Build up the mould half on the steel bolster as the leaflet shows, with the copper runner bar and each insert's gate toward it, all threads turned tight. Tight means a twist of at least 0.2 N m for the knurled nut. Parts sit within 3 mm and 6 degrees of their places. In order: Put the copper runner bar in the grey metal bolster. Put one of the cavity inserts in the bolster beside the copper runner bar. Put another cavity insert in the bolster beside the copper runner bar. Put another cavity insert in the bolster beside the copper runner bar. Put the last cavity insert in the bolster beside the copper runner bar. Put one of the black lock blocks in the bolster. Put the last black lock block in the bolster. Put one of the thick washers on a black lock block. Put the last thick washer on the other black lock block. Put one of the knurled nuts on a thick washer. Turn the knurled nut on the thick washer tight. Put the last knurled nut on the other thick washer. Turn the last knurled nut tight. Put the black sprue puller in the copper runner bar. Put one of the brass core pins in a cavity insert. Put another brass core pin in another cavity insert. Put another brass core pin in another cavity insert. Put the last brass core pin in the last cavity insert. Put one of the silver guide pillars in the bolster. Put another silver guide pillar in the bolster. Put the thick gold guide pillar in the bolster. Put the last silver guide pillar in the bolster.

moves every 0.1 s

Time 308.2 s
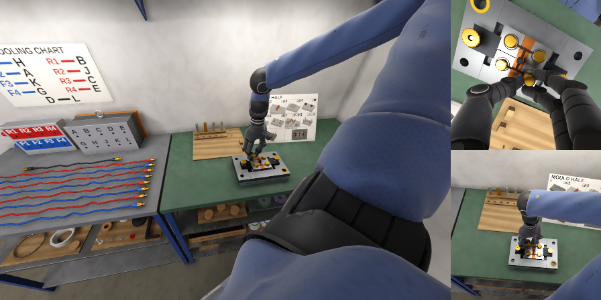C541 R538631393503600494415500448004t500486676i515522680m485503673e621487361 E456540

hold
hold
hold
R500501498
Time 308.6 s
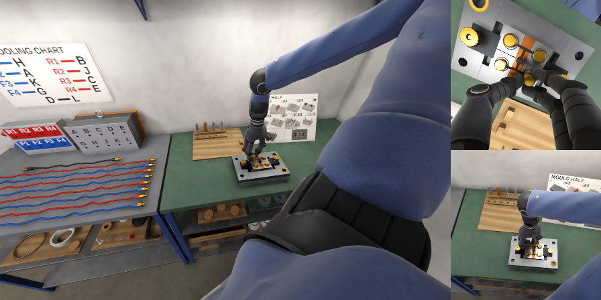C541 R538631393503600494415500448004t500486676i515522680m485503673e620487361 E456540

R500503499
R500502499
hold
Ri500484495m500500499
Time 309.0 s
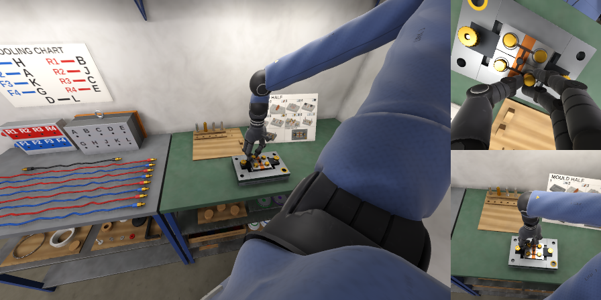C541 R538633393503600494415500448004t500486676i515521680m485503673e620488362 E456540

Ri500485495
Rt500506498i500489497
Rt500502499i500496499m500500501
Rt500499500i500501500m500501501
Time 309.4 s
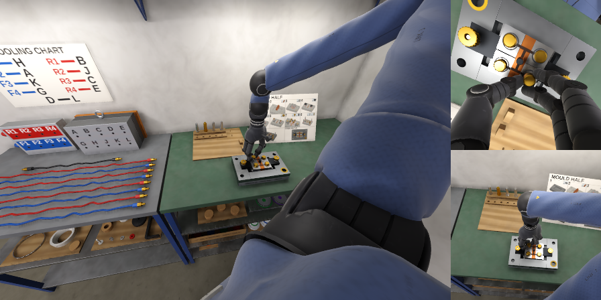C541 R538633393503600494415500448005t500485676i515522680m485503673e620488362 E456540

Rt500498500i500502500m500503501
Rt500497500i500503500m500504501
Rt500496500i500504500m500506501
R500499498t500494500i500503498m500512502
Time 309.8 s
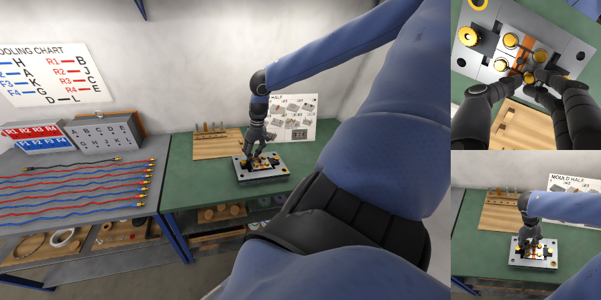C541 R538633393503600494415500448010t500483676i515524680m485505674e620488362 E456540

Ri500501498m500513503
Ri500498498m500511503
Ri500496499m500507502
Rm500504502
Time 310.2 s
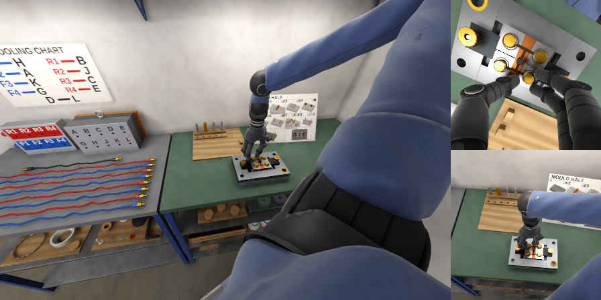C541 R538633393503600494415500448022t500477676i515524678m485519677e621488362 E456540

hold
Rm500502501
hold
hold
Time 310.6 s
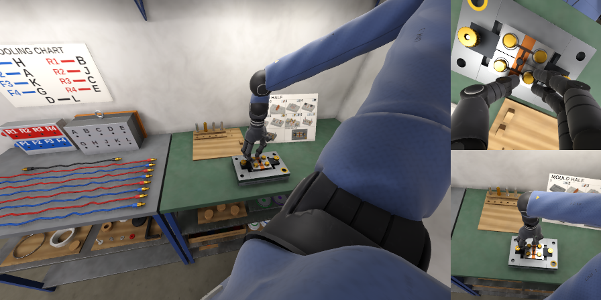C541 R538633393503600494415500448022t500477676i515522678m485521678e621488362 E456540

R500489499
R499479500i500499500
R497470504500501501500
R494468511501503501500t500499500i500501500
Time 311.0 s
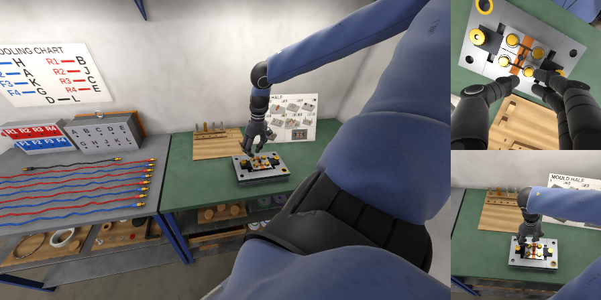C541 R537624395502600495414499449022t500477676i515522678m485521678e621484358 E456540

R487473526501505501500t500504499i500497499m500496499e490490501
R481482538501506501500t500501500i500498500m500499500e482496513
R477490546502506501500t500506498i500495498m500494498e478502520
R476495547502506502500t500512496i500490497m500490497e478505522
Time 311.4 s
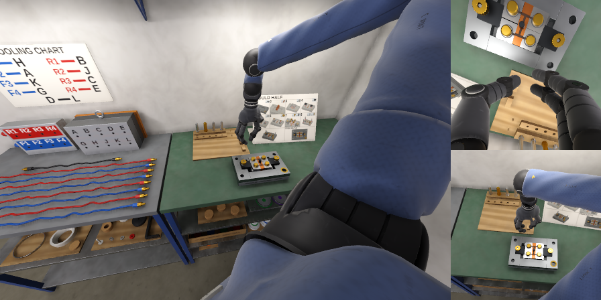C541 R529617412501600496410499456015t500481675i515519677m485518677e614481362 E456540

R477498547502507502500t500502500i500499500m500498500e477506523
R478498546503507503500t500496502i500503502m500504501e477507522
R477498546503506503500m500507502
R476498546503506503500t500495502
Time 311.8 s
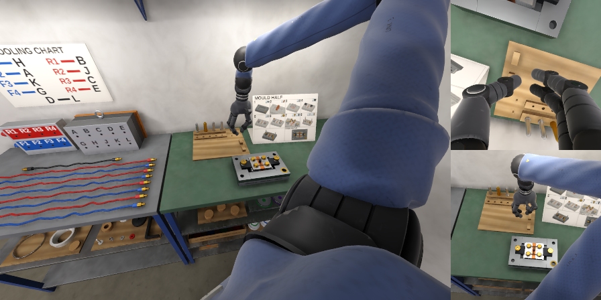C541 R519617432497600498407497465017t500480676i515519678m485519678e603482371 E456540

R477499546503507502500
R477498547503507503500
R477498547503506503500
R477498547503506503500
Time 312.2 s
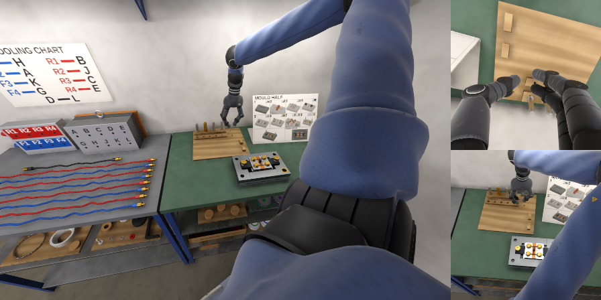C541 R510617453494600501404495474019t500479677i515520678m485520678e590484379 E456540

R477499546503506503500
R477499546503507503500
R478502545502507503500
R481504540502506502500
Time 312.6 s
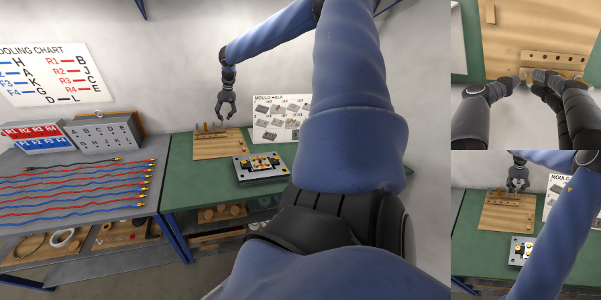C541 R500619472491600503402492483019t500479677i515520678m485520678e576488387 E456540

R487509527502503502500
R493510513503502502500
R499506503502501501500
R500500499
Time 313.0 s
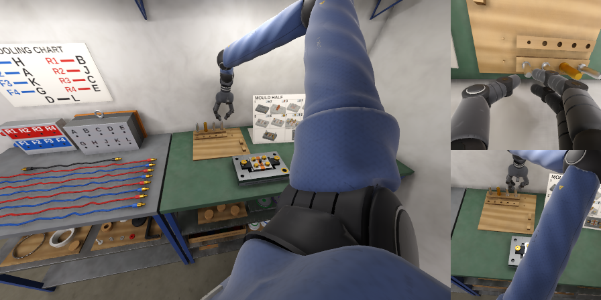C541 R498622478490599505402491485019t500479677i515520678m485520678e570492391 E456540

hold
hold
R500507498501500500500
R499517498
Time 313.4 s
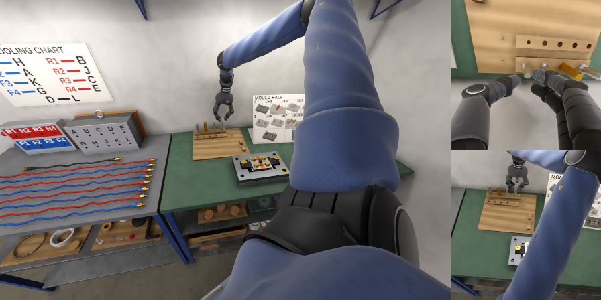C541 R497623478490599505402491485019t500479677i515520678m485520678e570492391 E456540

R499526498501500500500
R500528498
R501523498
R501516497
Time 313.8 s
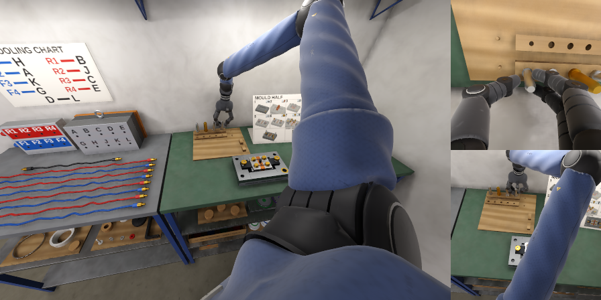C541 R497636478490599506402491485019t500479677i515520678m485520678e569498394 E456540

R500507498
R500501498
hold
Rt500504500i500496500m500496500
Rt500505500i500495500
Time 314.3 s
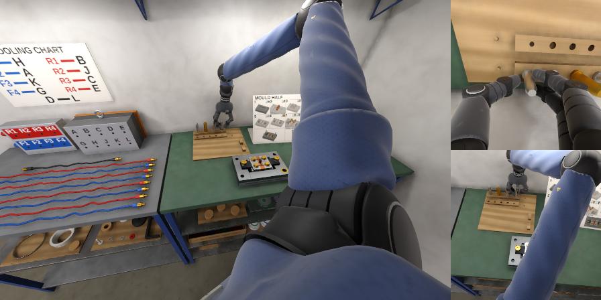C541 R497637478490599506402491485018t500479677i515520678m485520678e569499395 E456540

Rt500505500i500495500m500495500
Rt500505500i500494500m500495500
Rt500501500i500499500m500500499
Rt500508496i500493497m500495498
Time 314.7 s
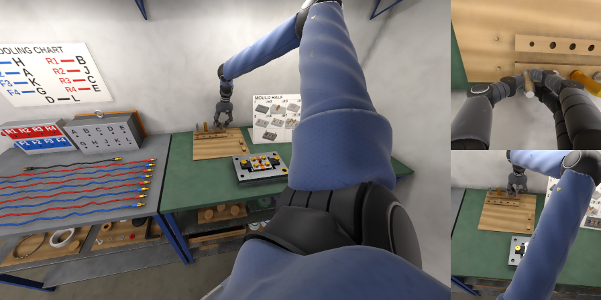C541 R497637478490599506402491485009t500484677i515516679m485515678e570499395 E456540

Rt500511495i500491496m500494497
Rt500509496
R500496498t500511495i500490496m500492497
R500491498t500513494i500488495m500490496
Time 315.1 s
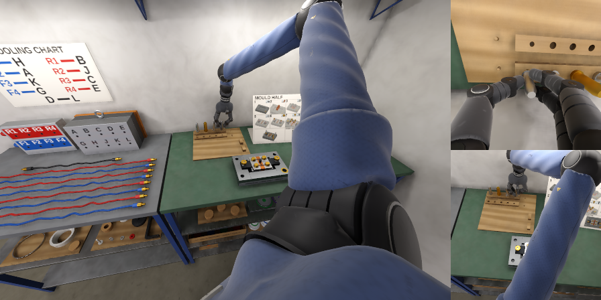C541 R497637478490599506402491485005t500486675i515514678m485513677e570499394 E456540

R500486498t500514493i500487495m500489496
R500482499t500515493i500487495m500489496
R500480499
R500479499t500517492i500485494m500488495
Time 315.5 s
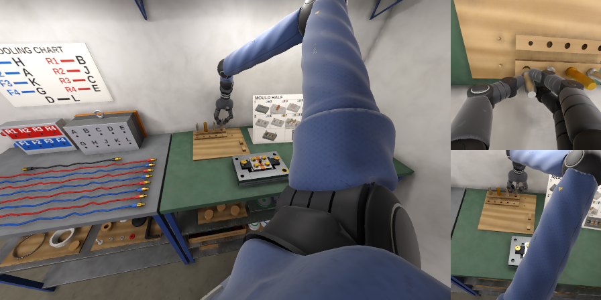C541 R497631478490599506402491485003t500487675i515513677m485512676e570496393 E456540

R500481498t500519491i500484493m500487494
R499487499t500521490i500482492m500485494
Rt500520490m500486494
hold
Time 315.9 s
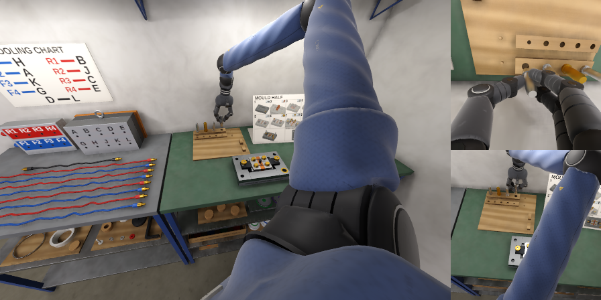C541 R497627478490599506402491485002t500488675i515513677m485510676e570494392 E456540

R500498498t500518491i500483493m500488495
R501496497t500517492m500489495
R503488495i500484493
R508479491t500516492m500490495
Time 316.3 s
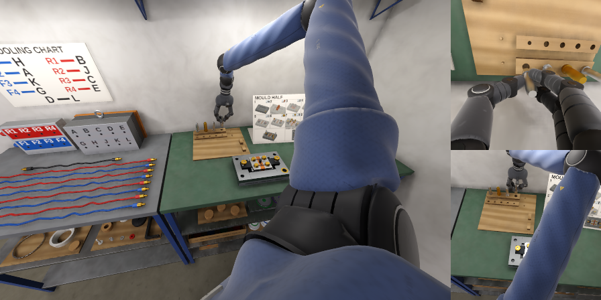C541 R498626477490599506402491485002t500488675i515513678m485510676e572493391 E456540

R519476481t500516493m500490496
R530479470
R537487463499500500500e544497482
R539493462t500515493i500485494e545501481
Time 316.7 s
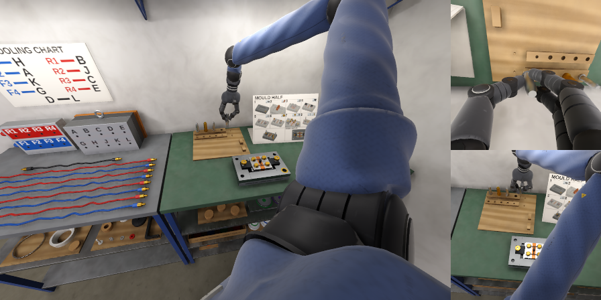C541 R509618467489599507402491485002t500488675i515513678m485510676e587489384 E456540

R537497463m500491496e544505482
R536498465t500513494i500486494m500492496e542507482
R534498466e539508482
R532498467499499500500e532501480
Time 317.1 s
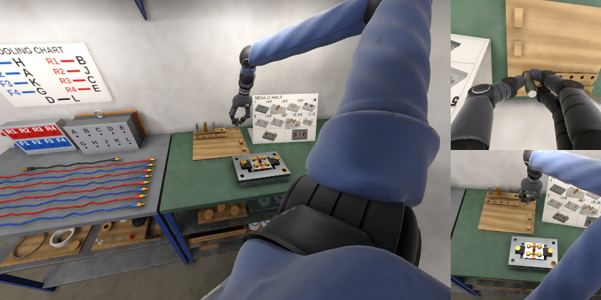C541 R523618452489599506402490485002t500488675i515514678m485511676e607491374 E456540

R533498467m500492497e521484475
R536498465e509466469
R538497462499500499500e506461465
R539497461e515474466
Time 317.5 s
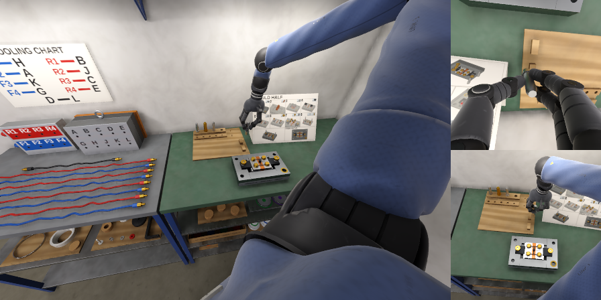C541 R538618438489599506402490484002t500488675i515514678m485511676e614480360 E456540

R539497462499500500500e524488467
R540499463e527494467
R540499462499500500500e524493466
R539499462e521491465
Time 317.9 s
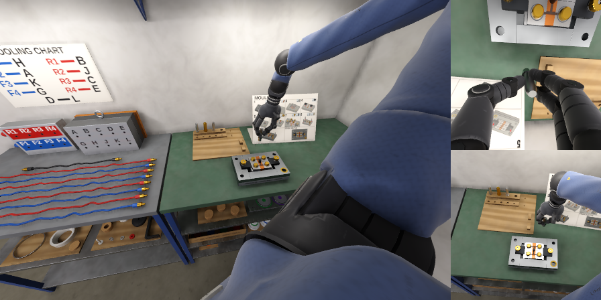C541 R553618425489599506402490484002t500488675i515514678m485511676e625474344 E456540

R537501462499500500500t500512495i500487495e519492466
R534507465e516495472
R529513470e515502481
R518517482m500493497e516515495
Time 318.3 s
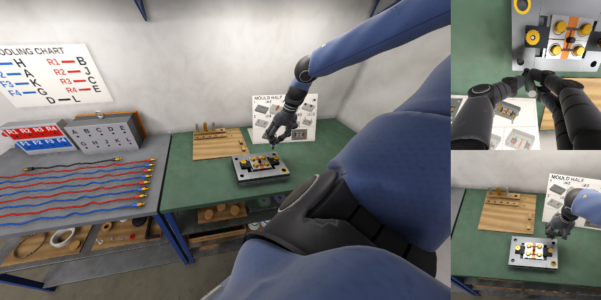C541 R569622409488599505402489484002t500488676i515514678m485511676e633472331 E456540

R507516493t500511495e512518505
R501510498
Ri500488495
hold
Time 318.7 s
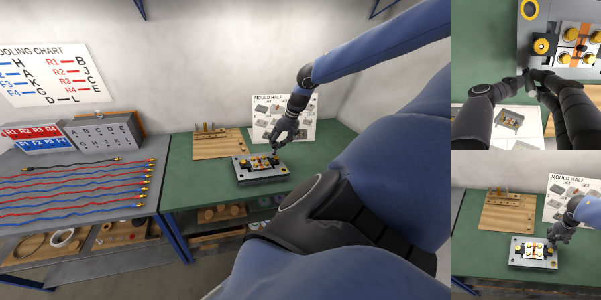C541 R571627407488599504402489484002t500487676i515514678m485511676e636476331 E456540

hold
R500500499499499499500
R500503500499499498500
R499504500
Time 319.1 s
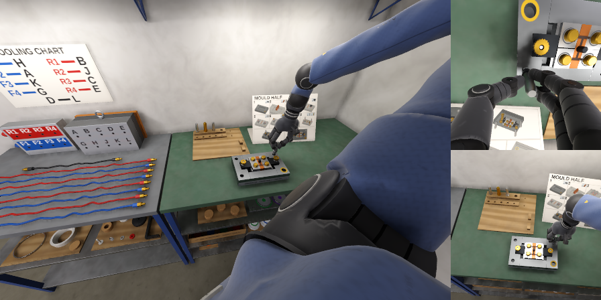C541 R571627407490599503402491484002t500487676i515514678m485511676e635476333 E456540

R500503499
R501503498
R500503498500500500500
hold
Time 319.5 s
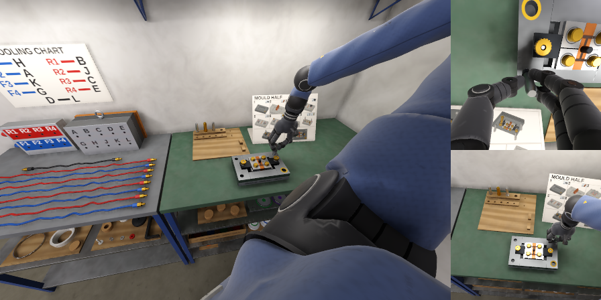C541 R571630407490599503402491484002t500487676i515514678m485511676e635477335 E456540

hold
R500498499
hold
hold
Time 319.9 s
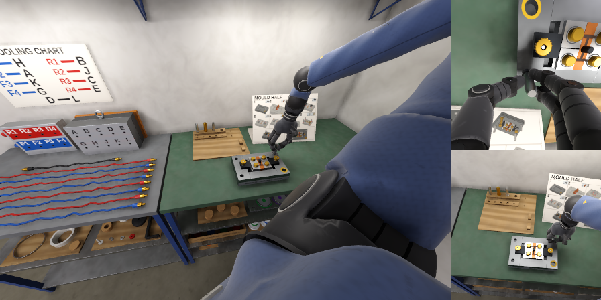C541 R571630407490599503402491484002t500487676i515514678m485511676e635477335 E456540

R500501499
R500505499
R500507498
R499506498
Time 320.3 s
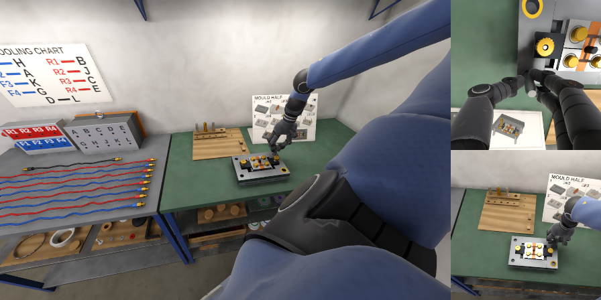C541 R571632407490599503402491484002t500487676i515514678m485511676e635479336 E456540

R499503498
hold
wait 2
R500499499t500505498i500493498m500497499
Rt500500501i500499500m500499500
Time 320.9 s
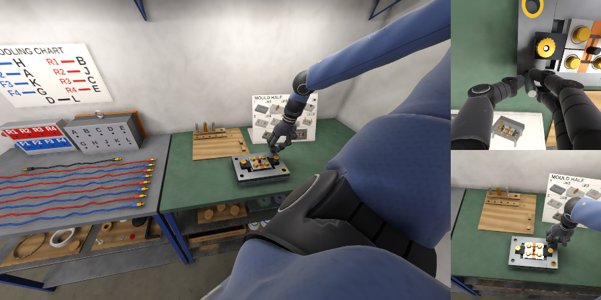C541 R571634407490599503402491484003t500487676i515514678m485511676e635480337 E456540

Rt500498500i500502500m500502500
Rt500497500i500503500m500503500
Rt500497499i500504500m500504500
Rt500494500i500506500m500508501
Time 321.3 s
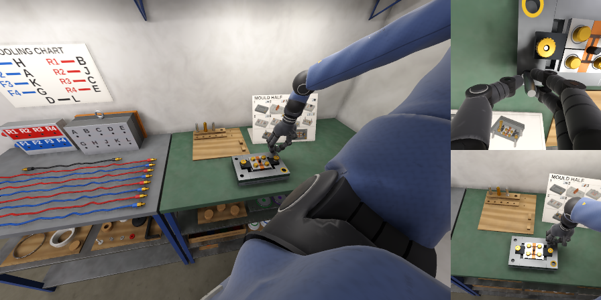C541 R571634407490599503402491484010t500484676i515517678m485514676e635480337 E456540

Rt500494500m500509501
Rt500495501m500509502
Ri500501500m500504501
Rm500501501
Rm500499500
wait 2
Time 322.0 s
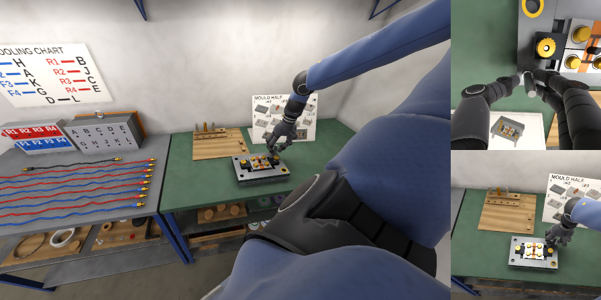C541 R571634407490599503402491484021t500478677i515521678m485522678e635480337 E456540

R500488499
R500478499
R500470498
R498469499
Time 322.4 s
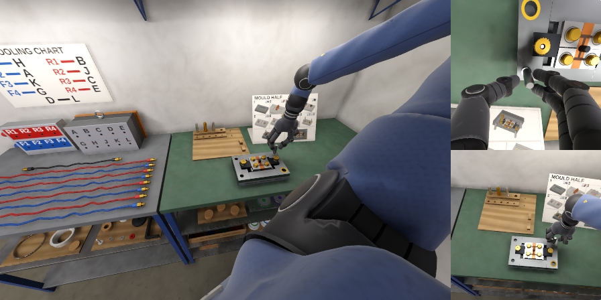C541 R571626407490599503402491484021t500478677i515521678m485521678e635475333 E456540

R493469504
R484473511t500501500e490492505
R472481521i500499500m500499500e485499521
R461488529e482508535
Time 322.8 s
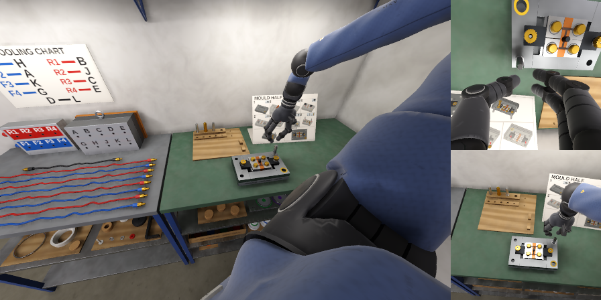C541 R565616412490599503402491484020t500479677i515521678m485521678e630471334 E456540

R456495533e480514542
R455497534501501500500m500499500e477514543
R456498533e475513542
R456498532e480523542
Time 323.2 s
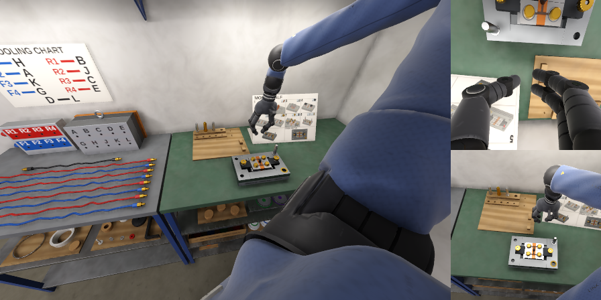C541 R546614427491600503402492484019t500479677i515520678m485520678e620476351 E456540

R458498530e491538542
R460499528e495546541
R464498527e491541538
R466499526e479522531
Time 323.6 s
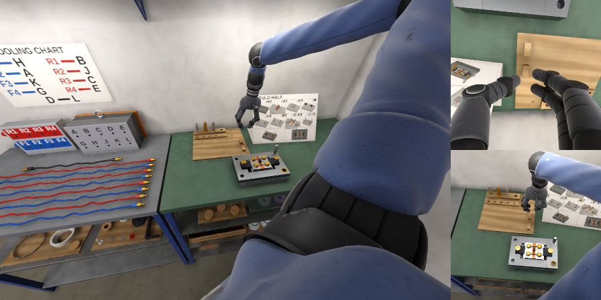C541 R529614440491600503402491484019t500479677i515520678m485520678e615491368 E456540

R467498524502501500500
R464497524
R463497526
R461498529
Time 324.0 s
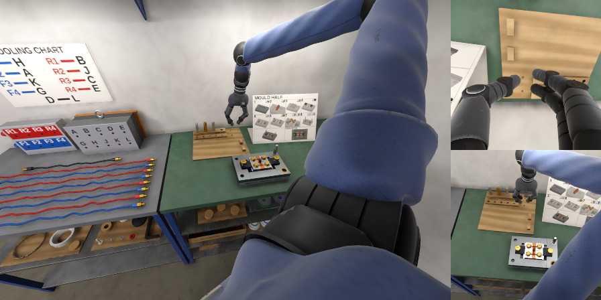C541 R514614451491600504401492485019t500479677i515520678m485520678e599489378 E456540

R459499532
R457498532
R456499532
R457502532502500501500
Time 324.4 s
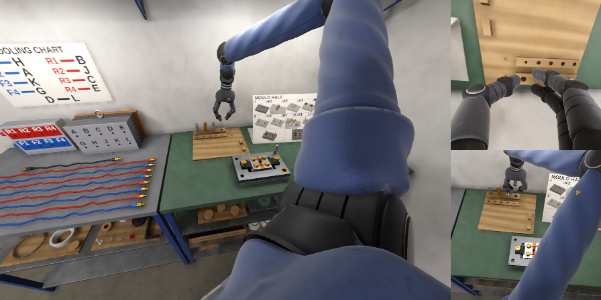C541 R497615465491600504401492485019t500479677i515520678m485520678e577487386 E456540

R458507531
R469512523
R483516512
R495513504
